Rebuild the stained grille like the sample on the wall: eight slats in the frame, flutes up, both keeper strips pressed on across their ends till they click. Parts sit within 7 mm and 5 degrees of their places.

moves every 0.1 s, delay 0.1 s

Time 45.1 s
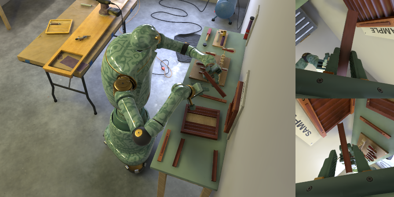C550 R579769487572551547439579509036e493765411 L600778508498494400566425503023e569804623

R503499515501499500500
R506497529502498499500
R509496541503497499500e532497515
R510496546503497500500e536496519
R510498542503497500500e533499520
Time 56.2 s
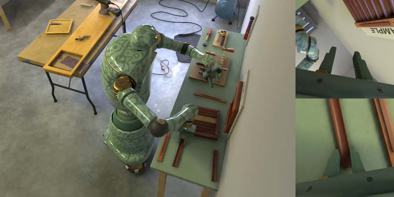C550 R550840446484589458406500535023e512763422 L600778508498495400566425503038e569803623

R499497501
R500484501
R500471502500498500500
R502468508500493500500
R504472513501487501500
R505482516501484501500
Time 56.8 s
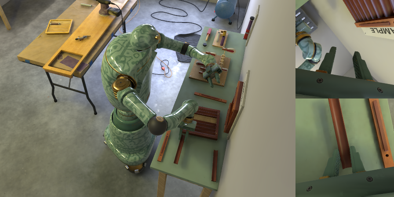C550 R550830448487589457405500530023e511757422 L600778508498494400566425503038e569804623

R506493517501483501500
R506498518500482501500
R506498518501482500500
R506498518501483500500
R505498518501483500500
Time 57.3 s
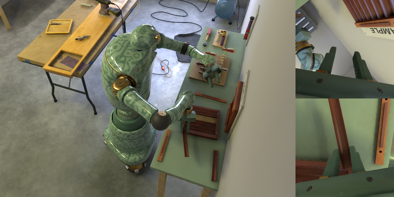C550 R554826457500590456400498498023e515752425 L600778508498494400566425503038e569804623

R506498519501482501500
R506497519501482501500
R506497518501482500500
R506498518501482500500
R505498519501483501500
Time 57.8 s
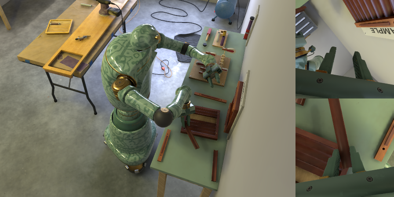C550 R557824469515591461408498461023e519750429 L600778508498495400566425503038e569803623

R505498519501483501500
R505498519501482500500
R505498519501482500500
R505498519501483500500
R505498519501483501500
